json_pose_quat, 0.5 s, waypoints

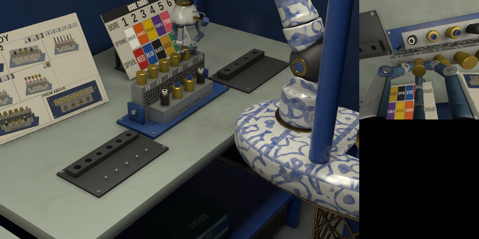R 524 -66 169, 1 -1 -100, 63 77 0, 23, tips 0 -20 146, 18 9 146, -16 9 146. Base. Camera -532 1280 938, 54 -67 -52, -78 -62 -1
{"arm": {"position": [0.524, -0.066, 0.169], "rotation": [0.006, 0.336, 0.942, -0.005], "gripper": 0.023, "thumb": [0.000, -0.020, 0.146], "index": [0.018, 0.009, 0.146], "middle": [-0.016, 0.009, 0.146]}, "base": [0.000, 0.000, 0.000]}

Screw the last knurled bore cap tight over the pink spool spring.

{"arm": {"position": [0.524, -0.064, 0.170], "rotation": [0.005, 0.772, 0.636, -0.003], "gripper": 0.008, "thumb": [0.000, 0.000, 0.135], "index": [-0.008, -0.005, 0.129], "middle": [0.008, -0.004, 0.130]}, "base": [0.000, 0.000, 0.001]}
